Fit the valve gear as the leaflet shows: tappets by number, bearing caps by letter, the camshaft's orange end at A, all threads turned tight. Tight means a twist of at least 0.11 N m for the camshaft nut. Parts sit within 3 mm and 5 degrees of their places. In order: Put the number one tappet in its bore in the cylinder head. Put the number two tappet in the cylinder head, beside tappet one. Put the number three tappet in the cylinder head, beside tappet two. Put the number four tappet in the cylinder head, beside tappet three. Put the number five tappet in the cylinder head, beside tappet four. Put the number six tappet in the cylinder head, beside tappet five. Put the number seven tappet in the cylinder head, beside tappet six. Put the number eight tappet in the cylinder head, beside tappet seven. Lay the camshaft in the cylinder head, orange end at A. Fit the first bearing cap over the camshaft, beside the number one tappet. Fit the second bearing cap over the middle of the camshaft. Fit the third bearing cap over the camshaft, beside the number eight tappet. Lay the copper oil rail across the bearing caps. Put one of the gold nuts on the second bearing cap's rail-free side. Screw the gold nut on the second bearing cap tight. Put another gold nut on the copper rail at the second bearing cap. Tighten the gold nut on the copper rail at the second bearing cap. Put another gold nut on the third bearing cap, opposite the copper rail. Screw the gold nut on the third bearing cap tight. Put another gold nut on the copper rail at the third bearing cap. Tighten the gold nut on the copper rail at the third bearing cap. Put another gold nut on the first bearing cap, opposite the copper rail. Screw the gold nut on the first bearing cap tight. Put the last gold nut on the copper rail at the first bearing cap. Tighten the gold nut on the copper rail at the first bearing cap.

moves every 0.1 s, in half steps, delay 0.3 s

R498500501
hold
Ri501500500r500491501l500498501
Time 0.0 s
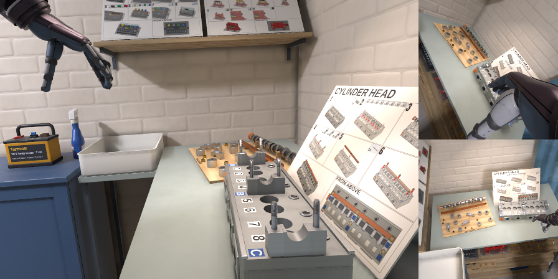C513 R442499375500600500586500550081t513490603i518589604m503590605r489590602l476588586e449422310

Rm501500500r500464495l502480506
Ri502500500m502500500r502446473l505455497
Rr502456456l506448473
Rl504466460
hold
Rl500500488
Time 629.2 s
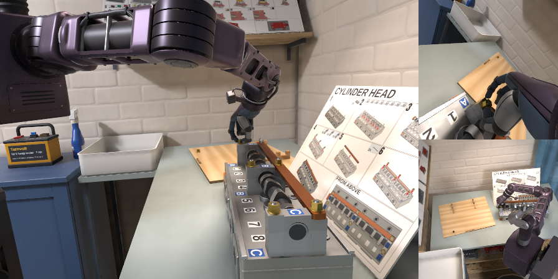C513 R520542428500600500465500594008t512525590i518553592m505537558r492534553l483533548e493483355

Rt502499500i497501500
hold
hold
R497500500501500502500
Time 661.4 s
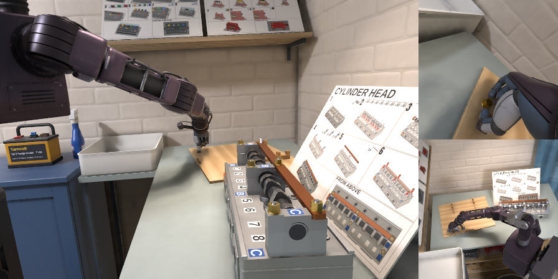C513 R485573526500600500493500600014t514521590i514558591m505537562r491534556l482533550e479509440

hold
Rt501505500i501496500
hold
Ri500496500
Rt500502500i500496500
Ri500496500
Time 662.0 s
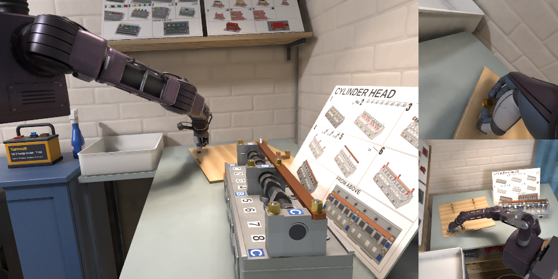C513 R485573526500600500493500600013t514522590i514557591m505537562r491534556l482533550e479510440

Rt499497500i500495500
Rt500496500i501495500
Ri501495500
Rt500498500i501495500
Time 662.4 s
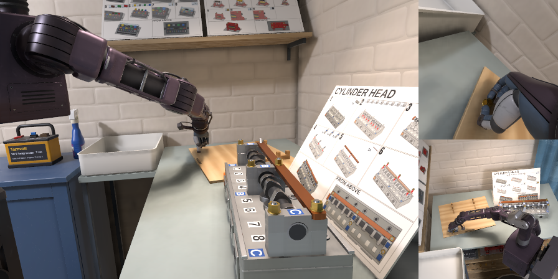C513 R485573526500600500493500600006t515526590i515552591m505537562r491534556l482533550e479510440

Ri500497500
Rt500503499i500499499
Rt500507498i500497497m500500498r500500498l501500498
Rt501508497i501495496m500500497
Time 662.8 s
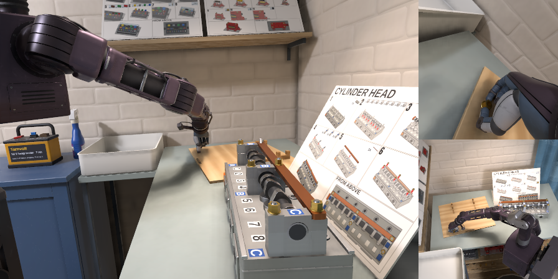C513 R485573526500600500493500600007t515522590i516547592m505537562r491534556l482533550e479510440

Ri501493496r500500497
R499490498t501507497i502491496m500500497l501500498
R499474496m500500497r500500498e518480493
R508462478r500500498l500500498
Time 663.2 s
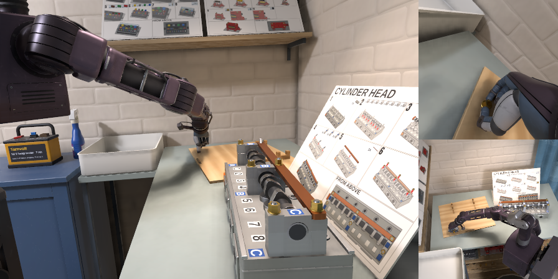C513 R485573526500600500493500600006t515524591i515549592m505537561r491534554l482533548e479510440

R519462454500502500500m500500497r500500498l500500498
R533464429
R540464416m500500498r500500498l500500498
R545462406m500500498r500500498
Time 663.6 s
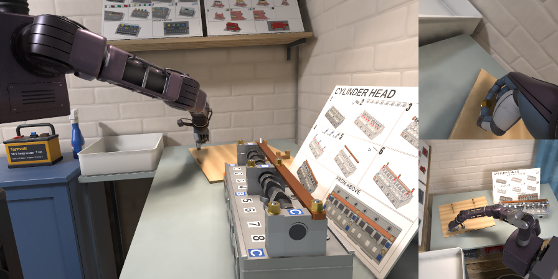C513 R485569524500600500493500600006t515524591i516548593m505537557r492534552l483533546e482506437

R544464402498502501500
R545464401e538470401
R545464404m500501499r500501499l500501499
R545464404500502500500
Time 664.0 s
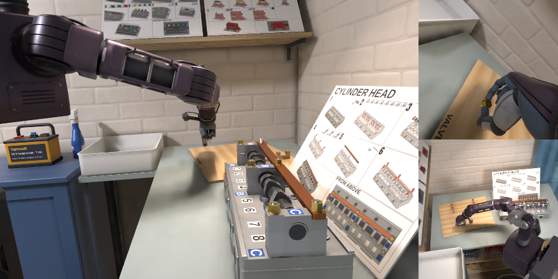C513 R494561508501600500494500600006t515525591i516548593m505537555r492533550l482533544e494503420

R544464402
R545464401
R547464402498502501500r500501499l500501500
R547464402
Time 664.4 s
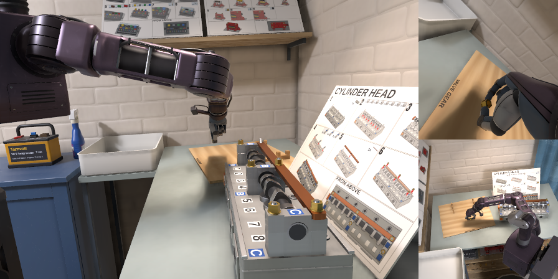C513 R503554488501600500495500600006t515525591i516548593m505538553r492534548l482534543e500497400

R545464404
R545464404
R545464404500502500500
R545466406
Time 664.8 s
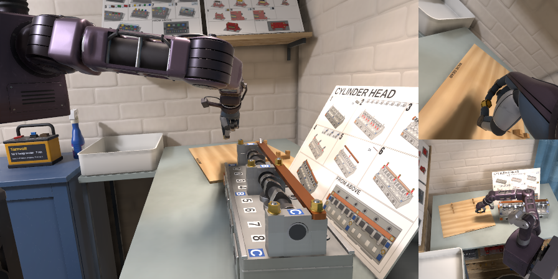C513 R513547468500600500497500600006t515525591i516548593m505538553r492535548l482535543e501492381

R541466412
R538472420498502501500
R534476428
R527484439
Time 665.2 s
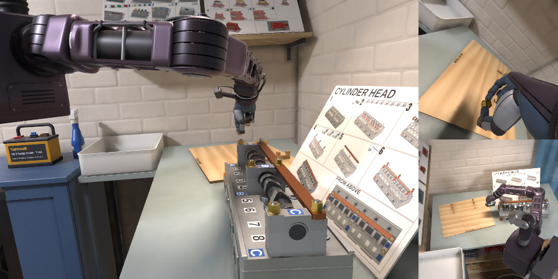C513 R523540447500600501498499600006t515525591i516548593m505538553r492535547l482535543e497487365

R523492450
R516504466
R507516484
R502518496
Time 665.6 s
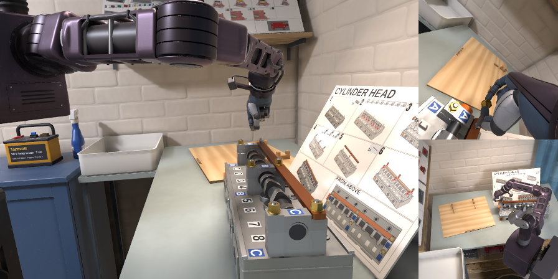C513 R531535432500600500499500600006t515525591i516548593m505538553r492535547l482535543e494483356

R498510501
hold
hold
hold
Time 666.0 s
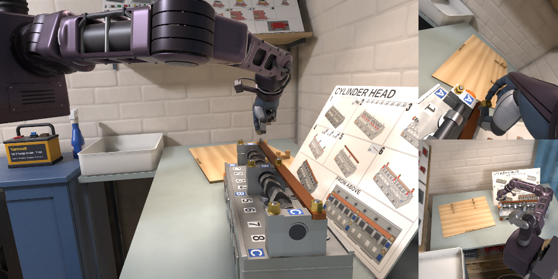C513 R533537427500600500499500600006t515525591i516548593m505538553r492535547l482535543e493483355

R498500501502500499500
R501502504505502496500
R502504506505502496500
R501508504503500497500
R500510503
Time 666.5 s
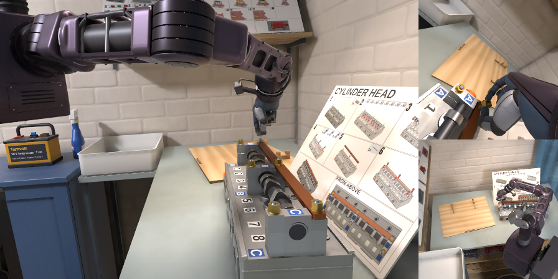C513 R533538427500600500499500600006t515525591i516548593m505538553r492535547l482535543e493483355

R498510501
R496510501
R496510501
R497508500
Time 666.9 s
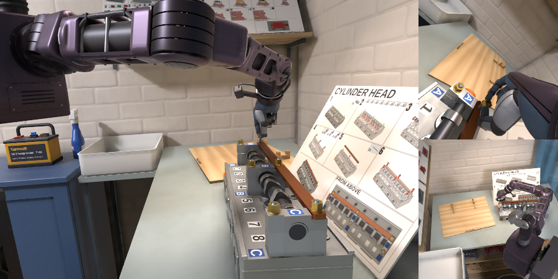C513 R534539428502600503499497600006t515525591i516548593m505538553r492535547l482535543e493484355

hold
R497498500t502505498i501491494r500501499
hold
R497498500
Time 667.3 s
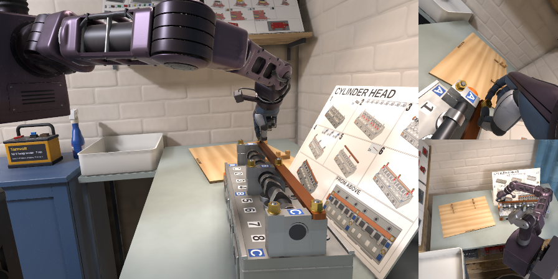C513 R534541428502600503499497600005t514525591i516548593m505538553r492535547l482535543e493484355

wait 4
Rt501502499i500496497
Rt500499500i500501500
Rt500497500i500502500
Rt500495500i500504500
Rt499495500i499508499m500499503r500499502l500499502
Rt500499500m500500505r500499503l501498503
Rt500502500i498504499m500500505r500497504l501498505
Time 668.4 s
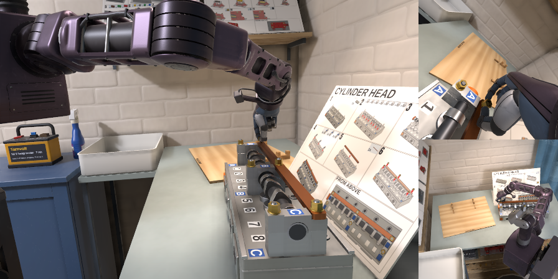C513 R534541428502600503499497600008t515524590i517550593m505538553r492536547l482535543e493484355

Ri498500500m500500505r500499505l500500503
R499498498498500501500m500499504l500500502
R497498497495500504500m500499504r500500503l500500501
R499498498494500502500l500500501
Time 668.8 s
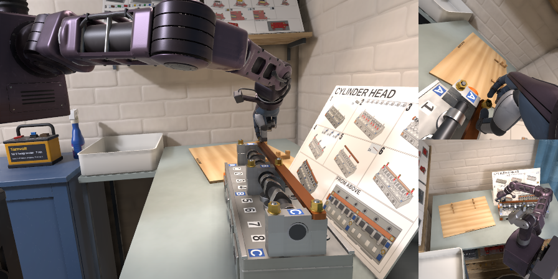C513 R534541428502600503499497600013t514522591i515557592m505537558r492534550l482533547e493484355

Rr500500502l500500501
Rl500500501
hold
Rl500500501
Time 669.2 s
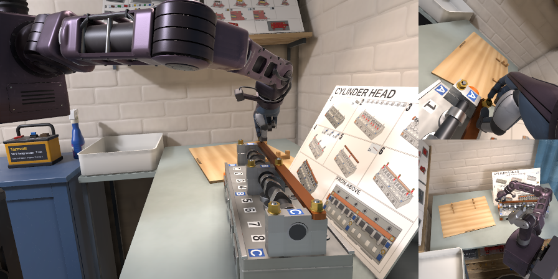C513 R534541427500600500499500600011t515523590i514556592m505536562r492534554l482533548e493484356

hold
hold
R497500503
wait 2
Rt500501500i500498500
Rt500505500i501494500
hold
Ri501494500
Rt500499500i501494500
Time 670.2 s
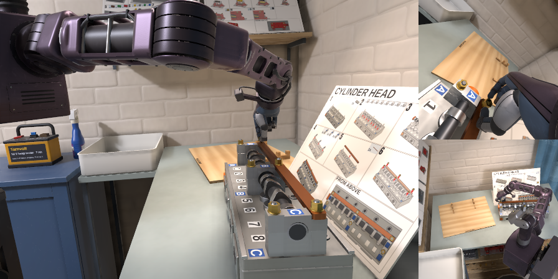C513 R534541428500600500499500600010t514523590i514556592m505536562r492534555l482533550e493484356

Rt500499499i500498498
Rt501502498i501495497m500500498r500500498l501500499
Rt501504498i501496496m500500497l501500498
Rt501505498i501494497r500500497
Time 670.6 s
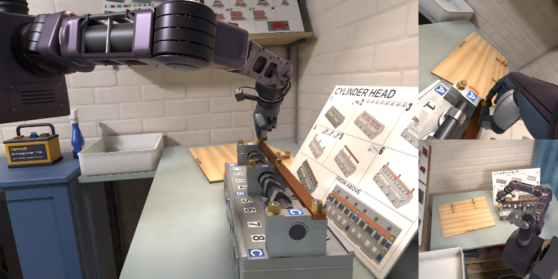C513 R534541428500600500499500600005t514526591i515550593m505536562r492534555l482533550e493484356

Rm500500497l501500498
Rm500500497r500500498l500500498
Rt500503499r500500498
Rt500502500i501496499m500500497r500500498l500500498
Rt500501500m500501498l500501499
Rt500502499i500496498m500501499r499501499
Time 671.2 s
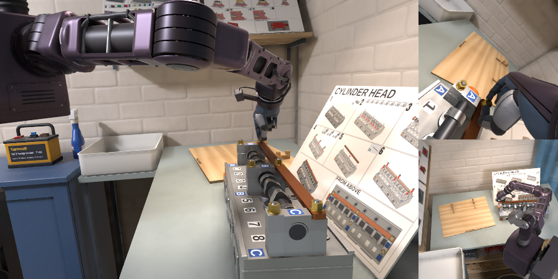C513 R534541428500600500499500600004t515527590i515550592m505536558r492534552l483533547e493484356

Ri500495497
Rt501503499l500500499
Rt501504499i501494497m500500499r500501499l500500499
Rm500500498r500501498l500501498
hold
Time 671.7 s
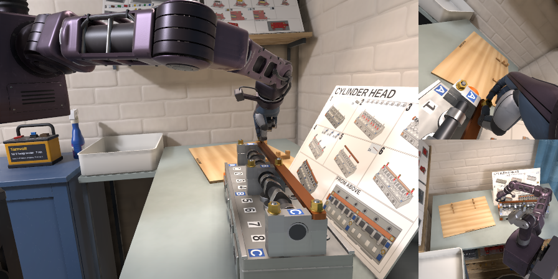C513 R534541428500600500499500600005t515526590i515550592m505537555r491535549l482534545e493484356

Rr500501498
Rm500500499l500500499
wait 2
Rt501505498i501496498m500500501r500500501l500500501
Rt500499500i500502500m500500502
Rt500497500i500505500r500499502l500500502
Rt498497500i503504500m500500502r500499502
Rt494499500i506501500m500500502l501499502
Rt491501500i509498500m500500502r500500502
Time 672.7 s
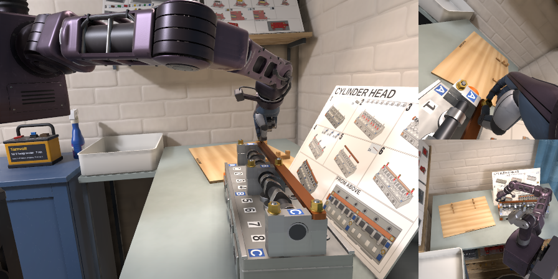C513 R534541428500600500499500600005t515527590i515551592m505537554r492536548l481535544e493484356

Rt491502500i508497500m500500502
Rt495503500i503495500l500500501
Rt501506499i498493498r500500501
Rt505508498i495491497m500500501
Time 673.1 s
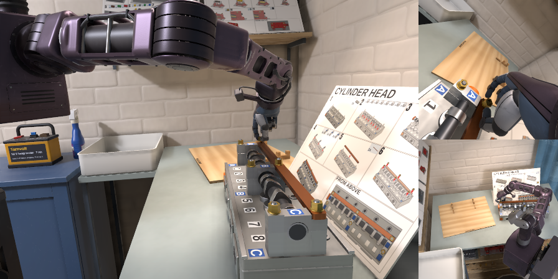C513 R534541428500600500499500600008t509525590i521553592m505537556r492535550l482534546e493484356

Rt507507499
Ri496495498
Rt505504499
Rt505504498
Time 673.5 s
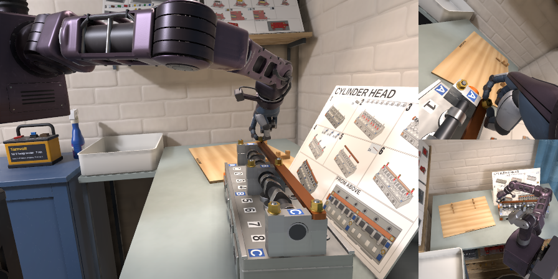C513 R534541428500600500499500600000t506530590i523547592m505537558r492535551l482534546e493484356

Rt506504497i497495497m500500501r500500501l500500501
Ri497495497
Rt506505497i496495497
Ri497495497
